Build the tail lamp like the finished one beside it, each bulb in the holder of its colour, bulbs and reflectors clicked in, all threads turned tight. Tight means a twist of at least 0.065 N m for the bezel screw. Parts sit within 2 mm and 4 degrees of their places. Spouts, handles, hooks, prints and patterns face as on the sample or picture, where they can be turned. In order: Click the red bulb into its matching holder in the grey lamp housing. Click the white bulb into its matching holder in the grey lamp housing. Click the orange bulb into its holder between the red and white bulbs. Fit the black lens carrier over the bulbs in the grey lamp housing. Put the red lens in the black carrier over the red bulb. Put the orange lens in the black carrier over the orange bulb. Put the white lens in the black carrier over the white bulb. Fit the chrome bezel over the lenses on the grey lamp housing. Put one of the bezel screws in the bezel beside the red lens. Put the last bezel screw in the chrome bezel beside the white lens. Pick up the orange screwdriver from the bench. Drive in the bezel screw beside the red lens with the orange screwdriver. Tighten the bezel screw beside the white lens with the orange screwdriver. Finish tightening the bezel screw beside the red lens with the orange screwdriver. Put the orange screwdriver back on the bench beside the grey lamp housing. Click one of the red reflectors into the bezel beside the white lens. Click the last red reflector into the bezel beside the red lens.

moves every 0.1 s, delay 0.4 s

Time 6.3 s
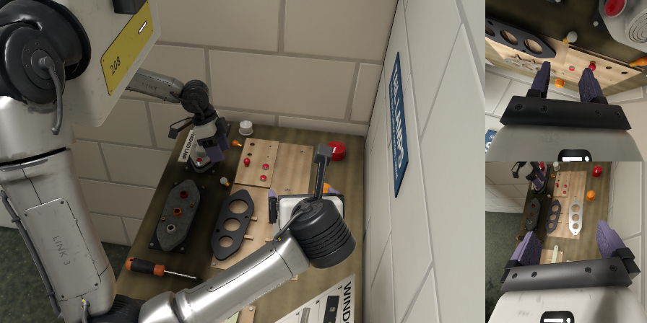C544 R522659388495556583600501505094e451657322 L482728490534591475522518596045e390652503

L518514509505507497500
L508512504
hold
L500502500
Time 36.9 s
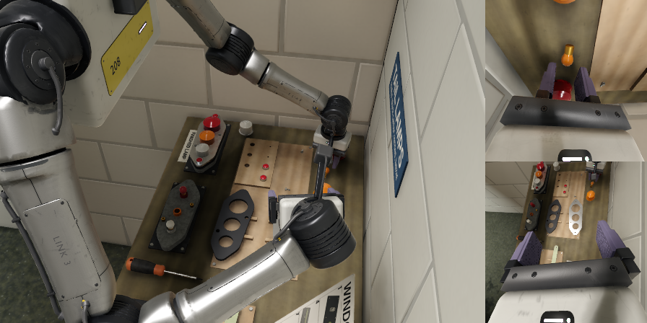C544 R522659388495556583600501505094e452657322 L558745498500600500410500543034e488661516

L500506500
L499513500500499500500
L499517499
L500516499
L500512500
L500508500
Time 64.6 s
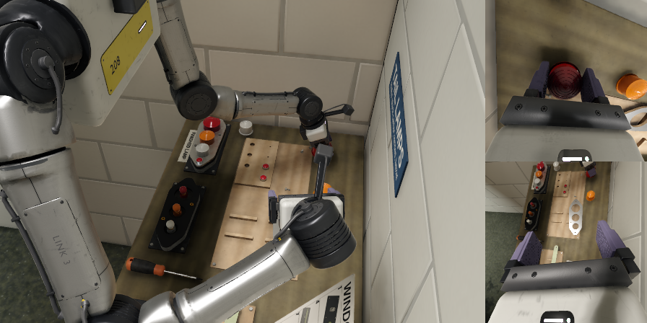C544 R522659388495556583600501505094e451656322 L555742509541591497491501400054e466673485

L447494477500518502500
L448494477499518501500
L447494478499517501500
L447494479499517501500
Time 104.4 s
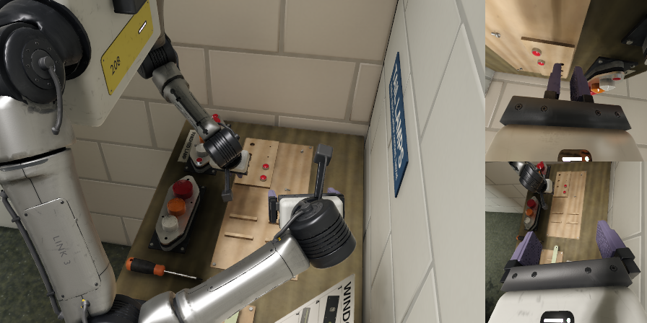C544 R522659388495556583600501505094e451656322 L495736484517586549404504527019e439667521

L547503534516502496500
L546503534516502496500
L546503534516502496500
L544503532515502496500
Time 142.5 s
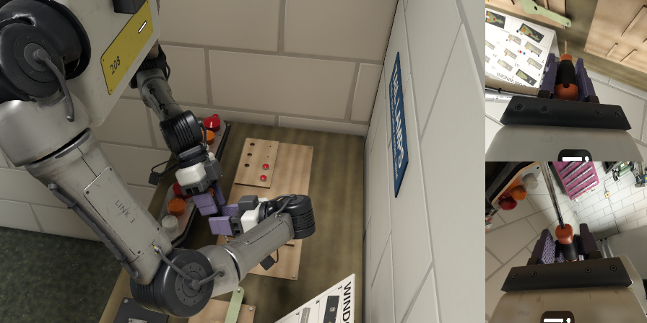C544 R481705413409534523466467412044e469660348 L480699415535582455535533588031e432669511

R515494486499501495500e514485483
R496500483499502492500e495493474 L497500505502500501500
R472509483498503489500 L493500514505500503500
R454515483498504487500 L487499527508500506500e493495513
R450517482498504485500 L483500538512500509500e491492519
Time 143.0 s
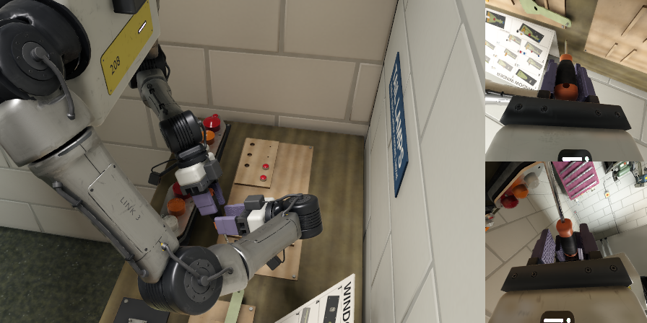C544 R486703411409535523465467412044e474657346 L480699416535582455535533588031e432669511

R449518482498504485500 L481498547515499510500e491490522
R451516482498504486500 L478499550516500512500e494489524
R452516482498504486500 L477498551516500512500e494488525
R452516482497504486500 L478498551517500512500e494487524
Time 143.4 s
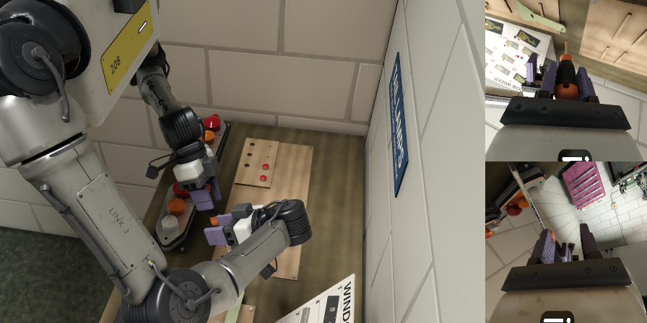C544 R478705404416548526457471415044e467656333 L477699421530587460534530589031e431668514

R452516482498504486500 L479500549516500512500e495487523
R452516482498504486500 L480502545515500511500
R451516482498504485500 L485507534511500508500
R452515482497504485500 L492514517
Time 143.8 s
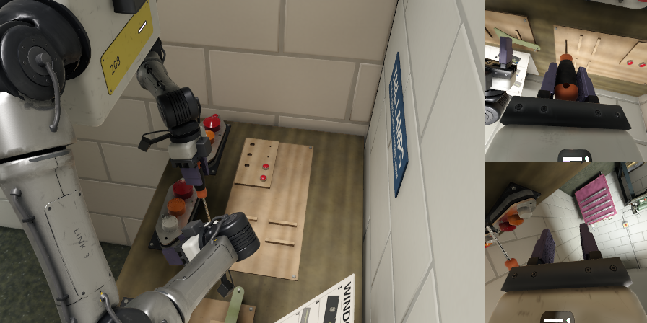C544 R455713396432567529446480418044e445654315 L468698443514597482530513595031e428663526

R453515482497503486500 L498515505
R456514483498503487500 L500508500
R463512486499503489500
R473509489499503491500
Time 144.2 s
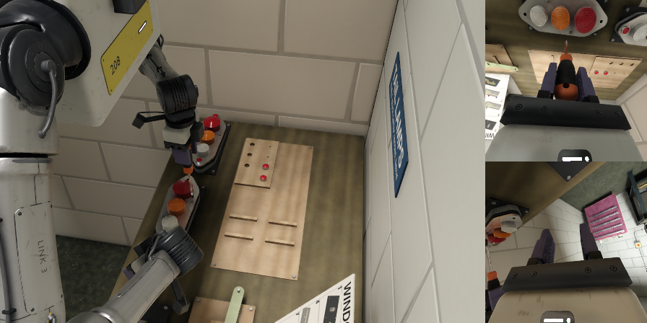C544 R438719389446579530439488422044e431649307 L461699458501600499529501596031e427659532

R485505493
R494502498499500498500
hold
R500500500500500500500
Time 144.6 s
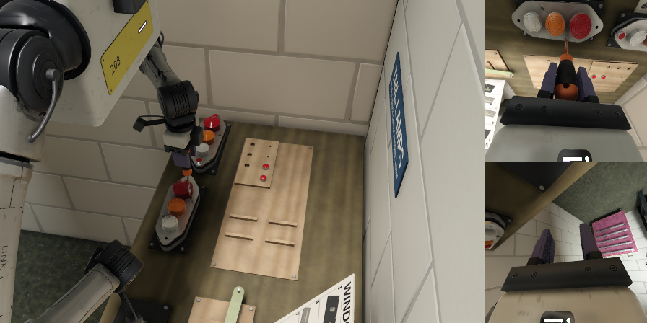C544 R420724382463588530434498425044e415643301 L460703459500600500529500596031e427658533

hold
hold
hold
L501500500500477501500e478500488
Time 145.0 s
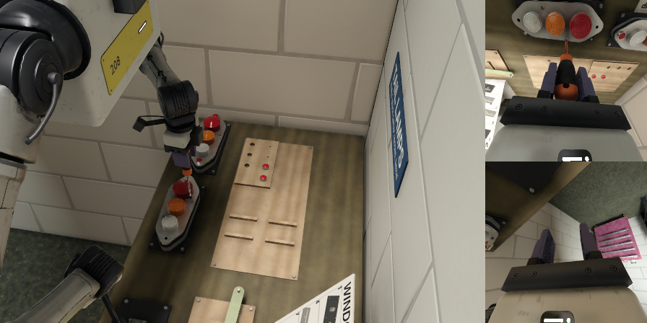C544 R416726381468590529433500426044e411641300 L460703459500600500529500596031e427658533

L501500500500453501500
L498500500500442501500e448496468
L499500501501441500500
R501500501 L500500501500441500500e449492457
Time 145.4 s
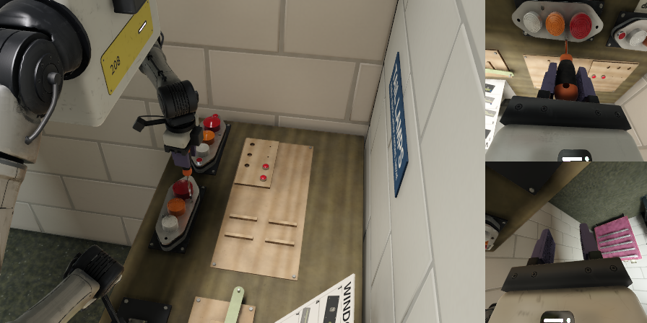C544 R416726380468590530433500426044e411641300 L460703459500600500529500596031e427658533

L500500500500442499500
L499500500500442500500e455487447
L500500501500441500500
L500500500500441500500e465483438
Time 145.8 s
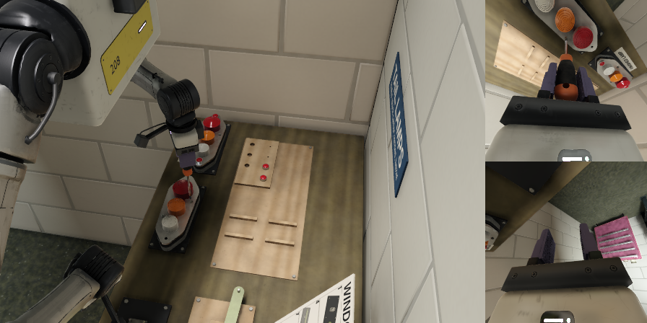C544 R416726381467590530433500426044e411641300 L461703459499600500458500591031e409657522

L500500500501442500500
L499500500500442500500e484488460
L499500500500442500500e493493481
L500499502500442500500e498497496
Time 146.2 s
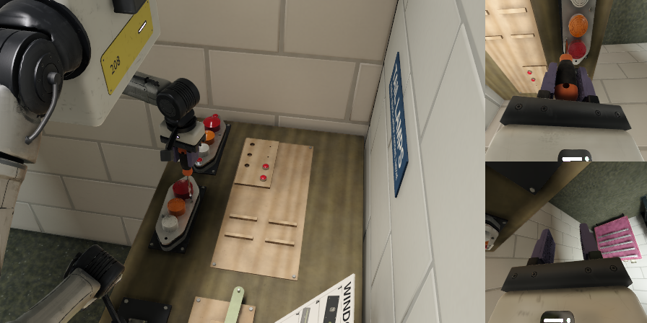C544 R416726381467590530433500426044e412641300 L461703459500600499405500531031e390652501

L500499499500442500500e500500501
L500500499500442500500e500500502
L499500500500442500500e499499498
L499500499499441500500e499499499
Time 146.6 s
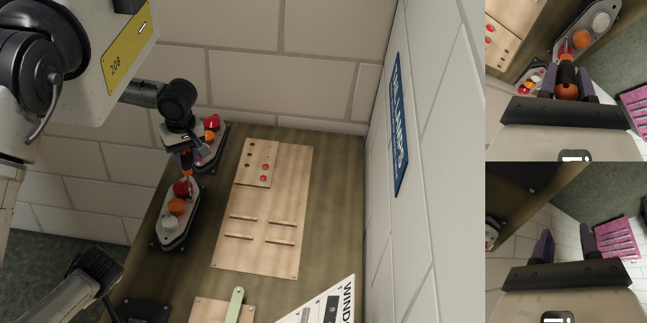C544 R416726381468590530433500426044e412641300 L460704460500600500419500442031e383647483

L500500499499441500500e501501503
L500500500500442500500e502502505
L500500500500441500500e500500498
L500500499500441500500e499499497
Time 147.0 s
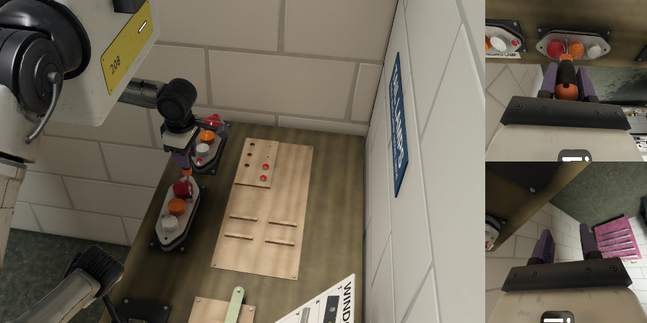C544 R416726381468590530433500426044e412641300 L460704459500600500487500401031e382647483

L500499499499441500500e501500501
R500500500 L501500499500442500500e502502505
L501500500500442500500e501501499
L501500500500441500500e500500497
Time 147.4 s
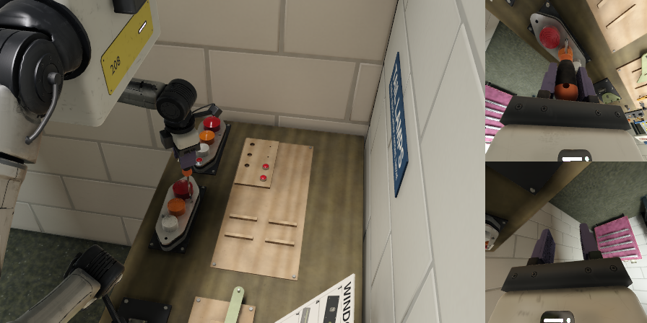C544 R416726381468590530433500426044e412641300 L460704459500600500556500417031e383647483

L500500500499441500500e500500500
L500500500500441500500e502502505
L500500500500445500500e500500499
L500500500500465500500e499499495
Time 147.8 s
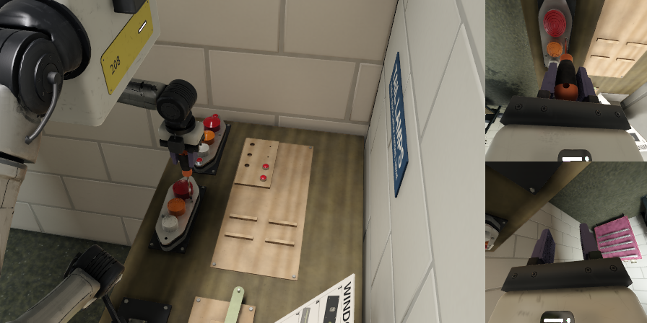C544 R416726381468590530433500426044e412641300 L460704459500600500599500485031e383647483

L500500500500486500500
L500499500500497500500
hold
hold
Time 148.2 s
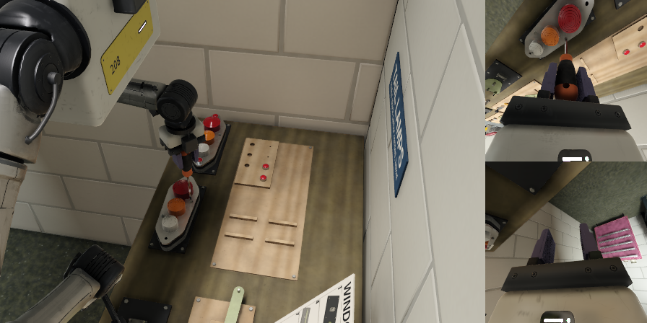C544 R416726381468590530433500426044e412641300 L460704459500600500578500562031e383647483

L501502499e503502505
L501504498e505504509
L501505498e504504508
L500505500500504500500
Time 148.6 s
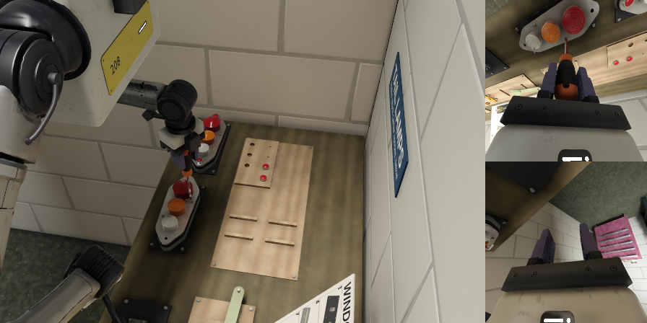C544 R416726381468590530433500426044e412641300 L460704459500600500570500572031e383647482

L500503500500522500500
L500502499499542500500e519513548
L499502499499554500500
L499502499499557499500e535515560
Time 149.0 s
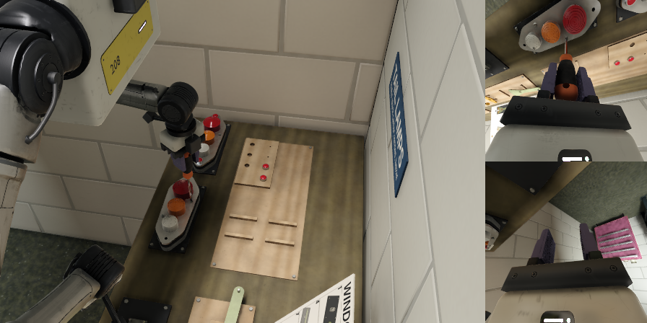C544 R416726381468590530433500426044e412641300 L461706458500600500570500572031e384648484

L499502499499558499500
L500502500499558500500e545511553
L500502500499557500500
L499502499499557500500
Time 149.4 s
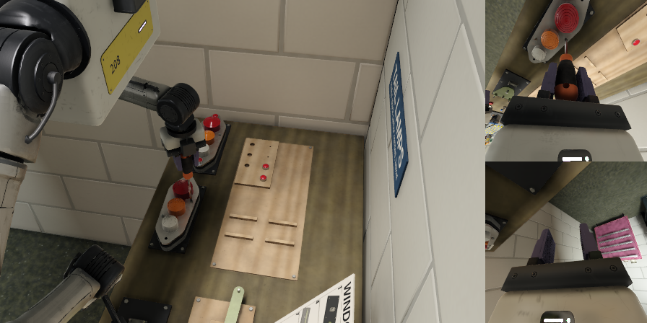C544 R416726381468590530433500426044e412641300 L461706458500600500595500531031e391653499

L499502499499558499500e551505536
L499502499499558499500
L500502500499557500500
L500502500499557500500
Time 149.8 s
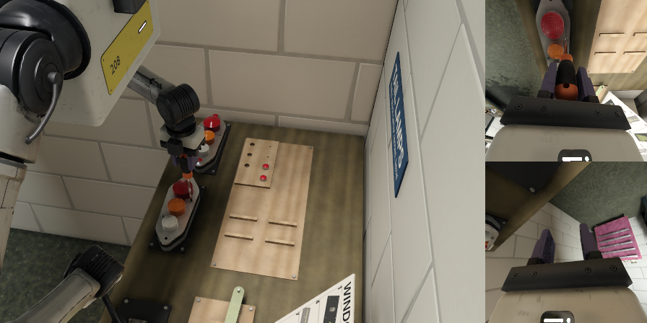C544 R416726381468590530433500426044e411641300 L460706458500600500588500453031e407657520

L500502499499557500500e550498518
L500502499499557500500
L500502499500558500500
L500502499499558500500
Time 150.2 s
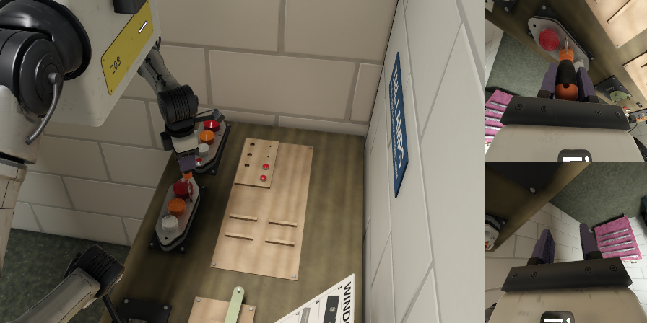C544 R416726381468590530433500426044e411641300 L460706459500600500528500404031e427659533

L500502500499558500500
L500502500499557500500
L500502499499557500500e540494500
L500502499499557500500
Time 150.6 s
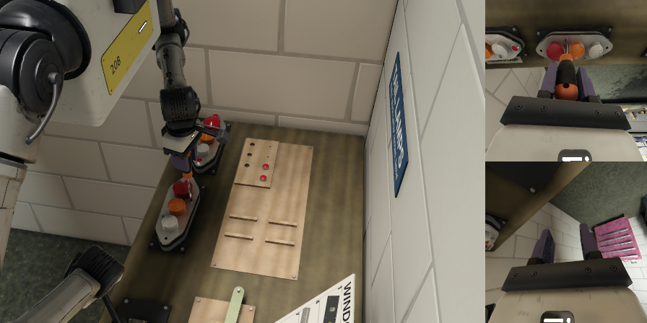C544 R416726381468590530433500426044e411641300 L460706459500600501442501418031e450658539

L501502499499558500500
L500502499499558499500
L500502498500558499500
L500502498500557500500
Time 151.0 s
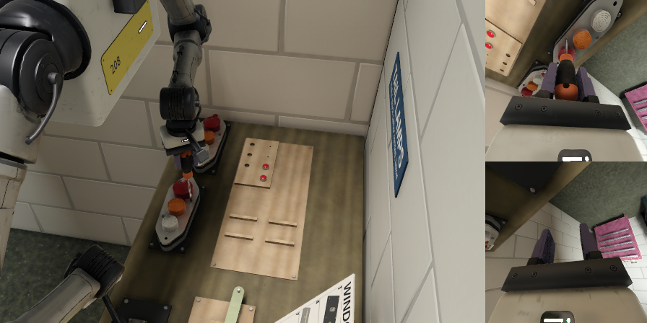C544 R416726381468590530433500426044e411641300 L461706459500600500401500484031e466655540

L500502498499557500500
L500502499499557500500e536490488
L500502499499558500500
L500502498500558500500
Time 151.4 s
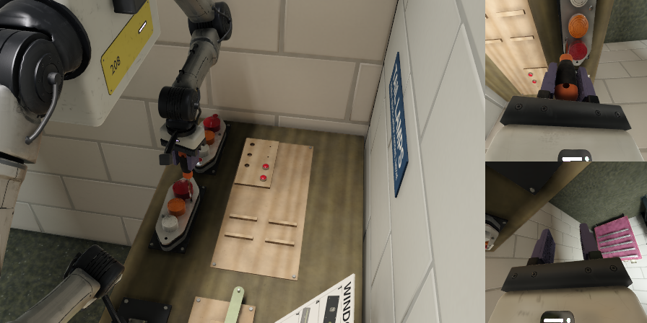C544 R416726381468590530433500426044e411641300 L461706459500600500415500552031e476654538

L499502498499557500500
L499502499499557500500
L499502499499557500500
L499502499499558500500
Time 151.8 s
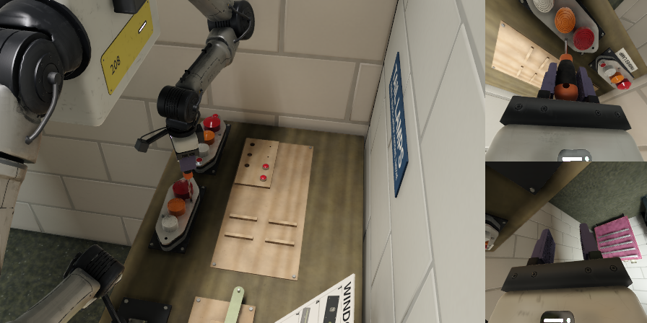C544 R416726381468590530433500426044e411641300 L461706459500600501478499597031e490650534

L499502499500558500500
L499502499500558500500e519492483
L499502499500557500500e506497494
L499502500499557500500e510495489
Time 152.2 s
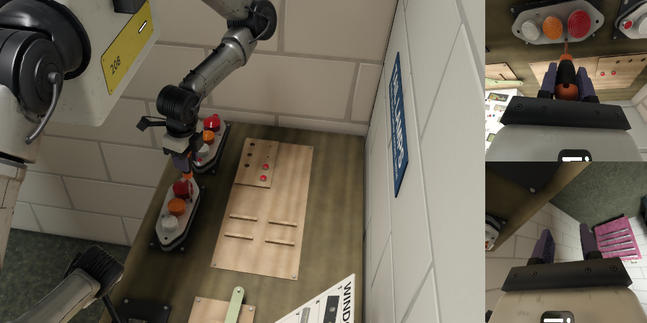C544 R416726381468590530433500426044e411641300 L461706458500600501554499584031e504646526

L499502500499558500500
L500502499500555501500
L500502499500535500500
L499502500500515500500
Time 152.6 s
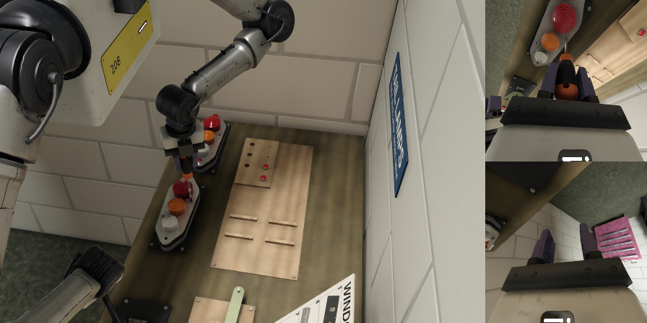C544 R416726381468590530433500426044e412641300 L460706458501600501598499520031e512642519

hold
hold
L500498499500497500500
L500494499500490500500
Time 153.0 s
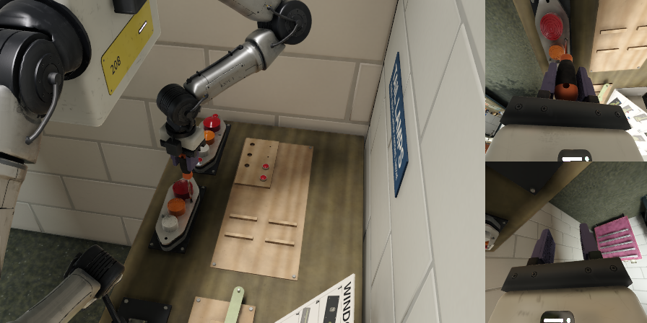C544 R416726380468590530433500426044e411641300 L460706458500600501588500453031e521637507

L500494499499472500500e484509525
L500497500499454500500
L499500501500443501500
L500500500500441500500
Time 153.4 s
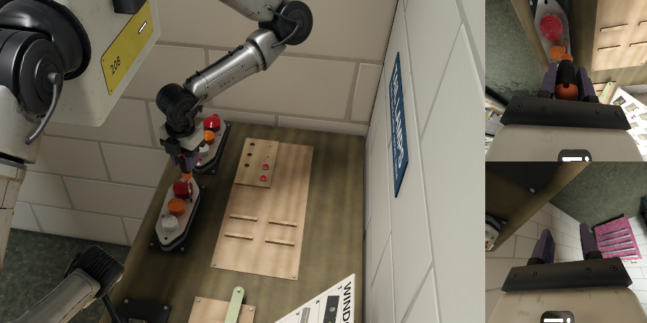C544 R416726381468590530433500426044e412641300 L460706458501600500588500453031e521637508

L501500500500441500500
L501500500500442500500
L501499500500442500500
L500499500500442500500
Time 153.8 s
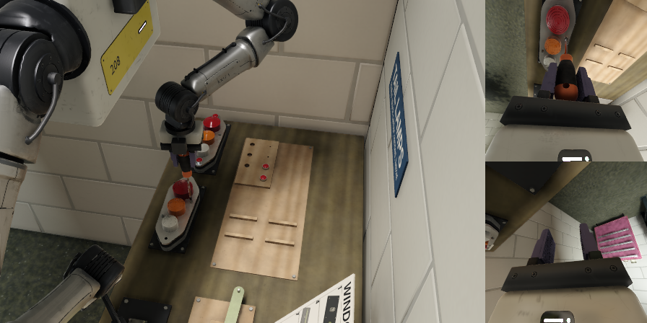C544 R416726381468590530433500426044e412641300 L460704458500600500599500516031e509643522

L500500501500441499500
L500500501500441499500
L500500500500442500500
L500500500499442500500
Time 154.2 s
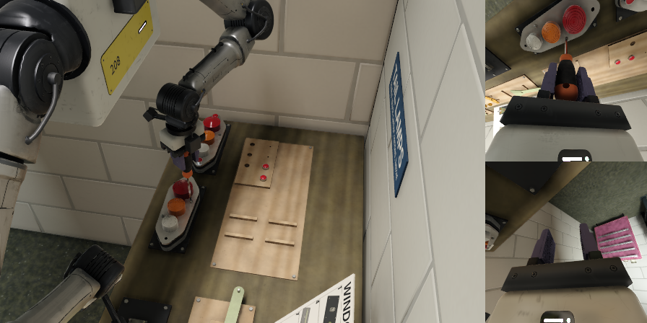C544 R416726381468590530433500426044e412641300 L461704458500600500555500583031e495649532

L500500501499442500500
L500500501500441500500
L500499500500441500500
L500500500500442500500
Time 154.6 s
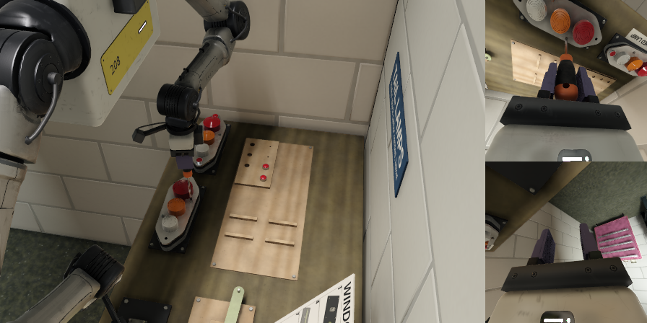C544 R416726381467590530433500426044e412641300 L461704458500600500486500599031e484652536

L499500500500442500500
L499500501500442500500
L499499500500441500500
L499499500500441500500
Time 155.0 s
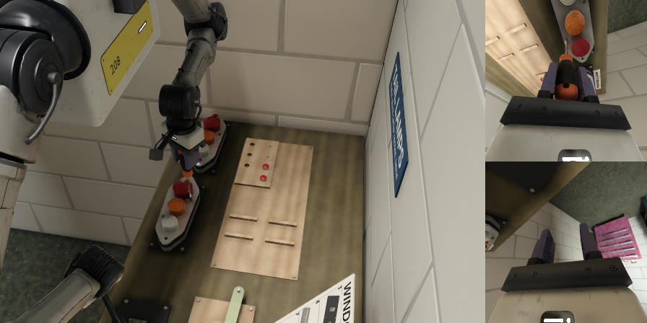C544 R416726381468590530433500426044e412641300 L461704459500600500417500556031e470655540

L499500499500442500500
L499500499500442500500
L500500500500442500500
L500499500500441500500e454501486
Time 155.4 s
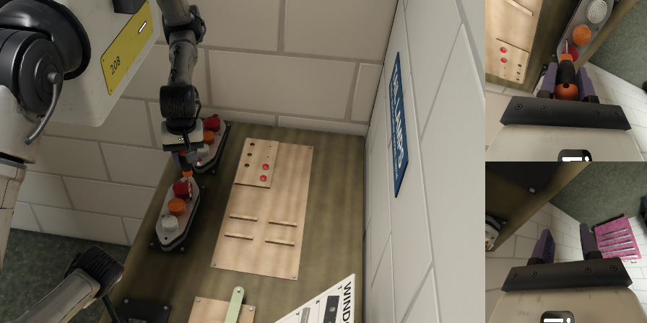C544 R416726381467590530433500426044e412641300 L461704459500600500403500477031e454657540

L500499499500441500500
L500499499500442499500
L499500499500442499500
L499500499500442500500e450495466
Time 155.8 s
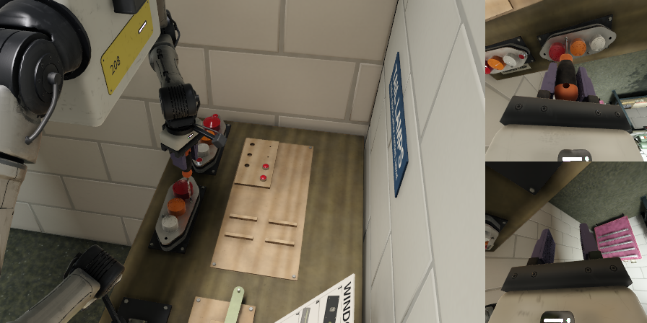C544 R416726381467590530433500426044e412641300 L460705459500600500460500408031e430658535

L500500499500442500500
L501499499500445500500
L500499500500465500500
L500499500500486499500
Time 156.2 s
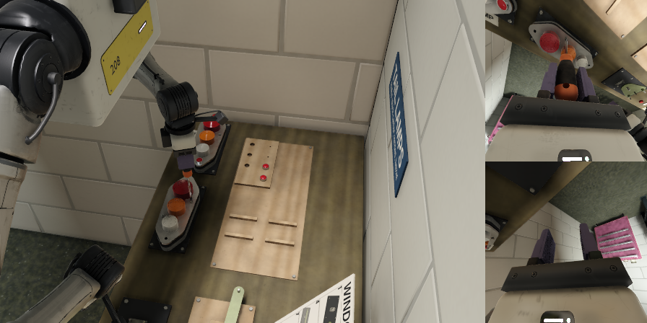C544 R416726381467590530433500426044e412641300 L460704459500600500541500409031e410657523

hold
hold
hold
hold
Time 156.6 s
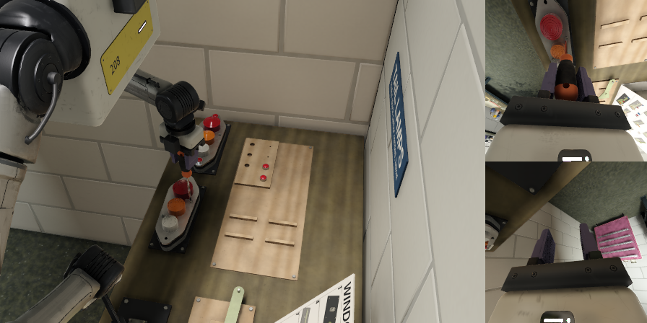C544 R415726380467590530433500426044e412641300 L460704458500600500586500449031e398655511

L500502500
L499504499
L499506500e503501503
L500505500500504500500
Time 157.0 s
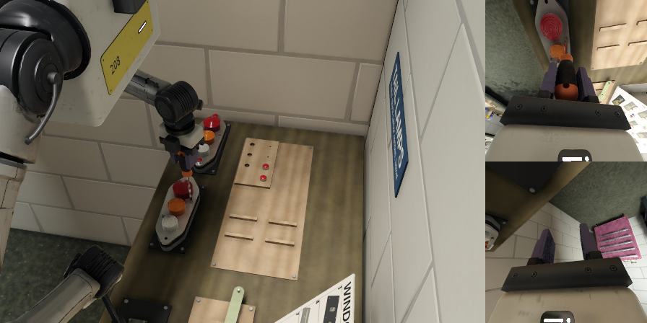C544 R416726381468590530433500426044e412641300 L460704458501600500587499451031e397655511

L500504500500523501500
L500503500500544500500
L500502500499556500500e548507543
L499502500499559500500
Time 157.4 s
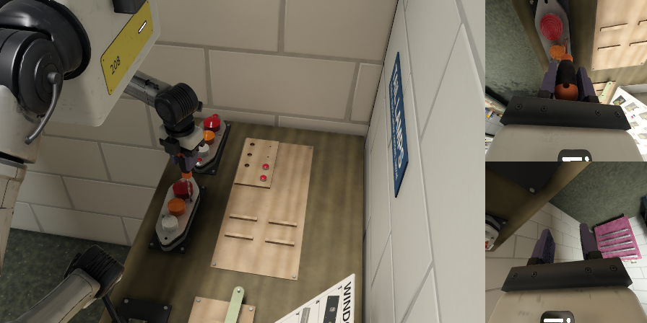C544 R416726381468590530433500426044e412641300 L460706458501600500587500450031e397655511

L500502500500560500500
L499502500500559500500
L500502500500559500500e554501525
L500502500500559500500
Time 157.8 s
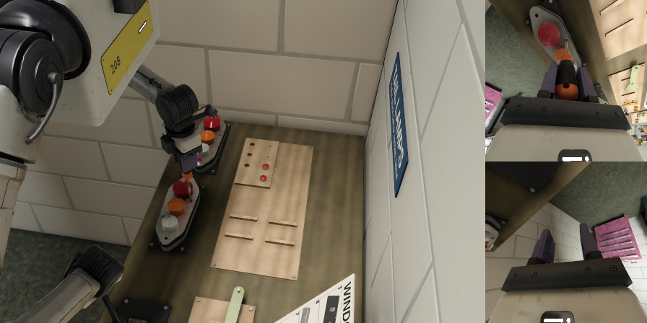C544 R416726381468590530433500426044e411641300 L460706459500600500543500410031e415658526

L500502500500559500500
L500502500500559500500
L500502500499560500500
L500502499500559500500
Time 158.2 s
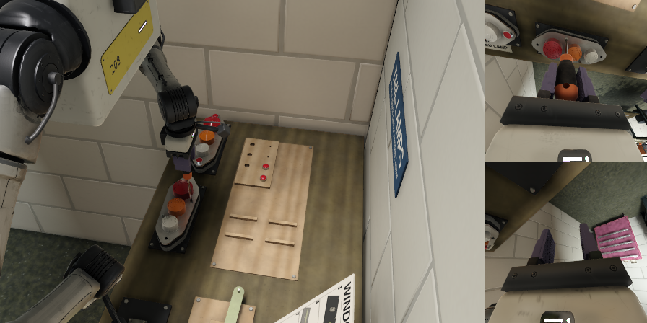C544 R416726381468590530433500426044e411641300 L460706459500600500473500404031e430658535

L500502499500559500500
L500502499500559500500
L500502499499559501500
L500502499499560500500
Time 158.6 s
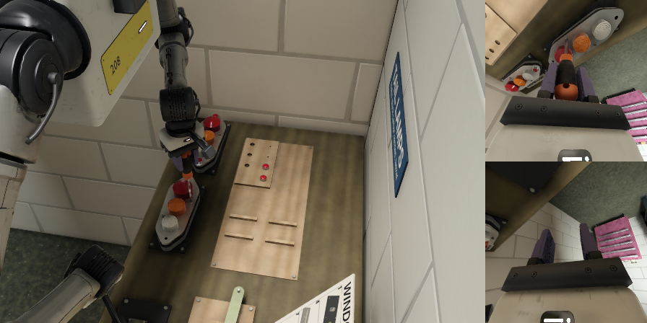C544 R416726381468590530433500426044e411641300 L460706459500600500411500455031e449657540

L499502499500560500500
L499502499500559500500
L500502499499559500500
L500502499499559501500e538490489
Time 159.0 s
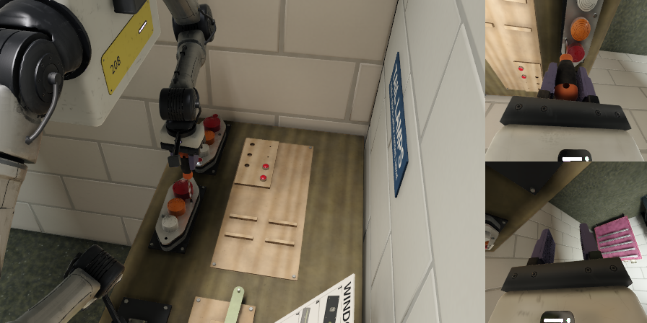C544 R416726381468590530433500426044e411641300 L461706459500600500406500535031e465656540

L499502499500559500500
L499502498500560500500
L498502499500560500500
L499502499499559501500
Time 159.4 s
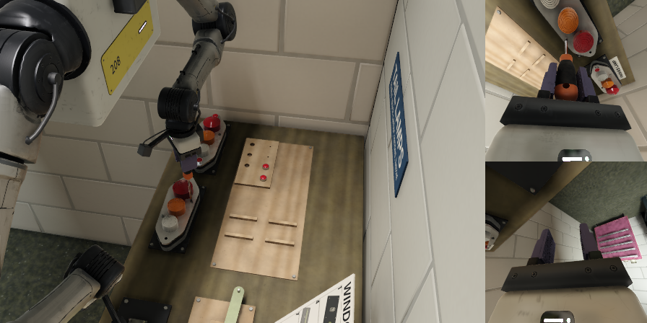C544 R416726381468590530433500426044e411641300 L461706459500600500472500596031e483652537

L499502499499559501500
L499502499500559501500
L498502499500559500500
L498502500499559500500
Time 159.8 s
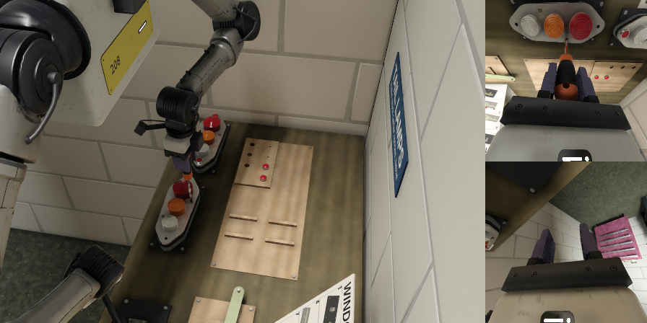C544 R416726381468590530433500426044e411641300 L461706458501600501543499590031e494649532

L498502500499560501500
L499502500500556501500
L499502499500536501500
L499501500500515501500
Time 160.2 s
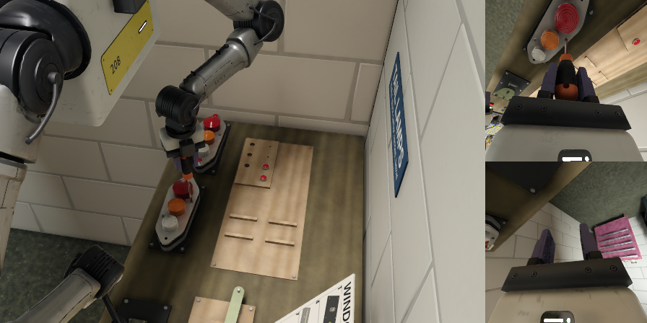C544 R416726381468590530433500426044e411641300 L460706458501600501595499530031e508644522

hold
hold
L499497500500497500500
L499494500500490500500
